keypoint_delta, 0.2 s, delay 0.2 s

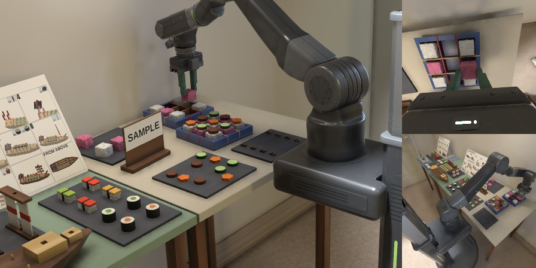R -86 715 2144, 0 100 0, 72 0 70, 37. Base. Camera 800, -2 38 93, 100 6 0

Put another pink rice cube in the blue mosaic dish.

R498500500504500502498500496 B500500500
